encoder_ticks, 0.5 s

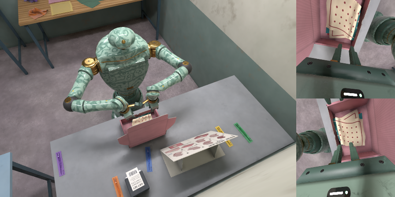R joints 100 39 -83 108 -108 92 -48, 477 -85 986, 0 36 -93, 100 -1 0, 23. L joints 109 22 -92 99 133 -108 20, 477 53 984, -1 -2 -100, -100 2 1, 24. Torso joints 264. Base. Camera 1023 -211 2039, -50 22 -84, 39 92 1
3189,2492,1109,3278,818,3098,1499,23,3293,2298,1002,3171,3567,819,2277,24,264,0,0,2048

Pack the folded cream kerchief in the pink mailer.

3189,2492,1109,3279,817,3098,1500,23,3253,2268,996,3139,3476,844,2262,28,265,0,0,2048
